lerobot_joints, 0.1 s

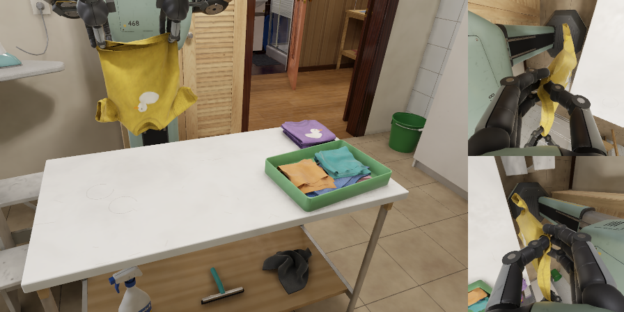R joints 143 42 -116 132 -68 63 -1, 282 -166 1143, -46 7 -89, -89 -4 45, 0, tips 0 -3 142, 23 4 144, 0 14 147, -23 5 145. L joints 128 27 -97 123 -63 59 18, 287 36 1151, -45 -9 -89, 89 -3 -45, 1, tips 0 4 143, 23 -4 144, 0 -14 147, -23 -6 145. Torso joints 733. Base. Camera 1362 -164 1374, -80 32 -51, 35 94 3
{"right_j1.pos": 143.0, "right_j2.pos": 42.2, "right_j3.pos": -116.2, "right_j4.pos": 131.8, "right_j5.pos": -68.3, "right_j6.pos": 63.0, "right_j7.pos": -1.5, "right_grip.pos": 0, "right_thumb_x.pos": 0.0, "right_thumb_y.pos": -3.2, "right_thumb_z.pos": 142.3, "right_index_x.pos": 23.0, "right_index_y.pos": 4.0, "right_index_z.pos": 144.5, "right_middle_x.pos": 0.0, "right_middle_y.pos": 14.3, "right_middle_z.pos": 147.1, "right_ring_x.pos": -23.0, "right_ring_y.pos": 5.4, "right_ring_z.pos": 144.6, "left_j1.pos": 128.3, "left_j2.pos": 26.9, "left_j3.pos": -97.5, "left_j4.pos": 122.7, "left_j5.pos": -63.4, "left_j6.pos": 59.2, "left_j7.pos": 18.0, "left_grip.pos": 1, "left_thumb_x.pos": 0.0, "left_thumb_y.pos": 4.4, "left_thumb_z.pos": 142.7, "left_index_x.pos": 23.0, "left_index_y.pos": -3.5, "left_index_z.pos": 143.6, "left_middle_x.pos": 0.0, "left_middle_y.pos": -14.2, "left_middle_z.pos": 147.4, "left_ring_x.pos": -23.0, "left_ring_y.pos": -6.5, "left_ring_z.pos": 144.9, "t1.pos": 733.3, "forward.pos": 0.0, "left.pos": 0.0, "turn_left.pos": 0.0}

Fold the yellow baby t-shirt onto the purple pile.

{"right_j1.pos": 140.2, "right_j2.pos": 43.0, "right_j3.pos": -116.4, "right_j4.pos": 133.3, "right_j5.pos": -66.9, "right_j6.pos": 62.6, "right_j7.pos": 0.0, "right_grip.pos": 0, "right_thumb_x.pos": 0.0, "right_thumb_y.pos": 3.3, "right_thumb_z.pos": 139.2, "right_index_x.pos": 23.0, "right_index_y.pos": 3.9, "right_index_z.pos": 144.4, "right_middle_x.pos": 0.0, "right_middle_y.pos": 4.1, "right_middle_z.pos": 144.0, "right_ring_x.pos": -23.0, "right_ring_y.pos": 4.5, "right_ring_z.pos": 144.6, "left_j1.pos": 125.3, "left_j2.pos": 26.7, "left_j3.pos": -97.6, "left_j4.pos": 123.7, "left_j5.pos": -62.3, "left_j6.pos": 58.8, "left_j7.pos": 19.0, "left_grip.pos": 0, "left_thumb_x.pos": 0.0, "left_thumb_y.pos": -3.1, "left_thumb_z.pos": 138.9, "left_index_x.pos": 23.0, "left_index_y.pos": -3.5, "left_index_z.pos": 143.5, "left_middle_x.pos": 0.0, "left_middle_y.pos": -4.0, "left_middle_z.pos": 143.3, "left_ring_x.pos": -23.0, "left_ring_y.pos": -4.4, "left_ring_z.pos": 143.8, "t1.pos": 733.4, "forward.pos": 0.0, "left.pos": 0.1, "turn_left.pos": 0.0}
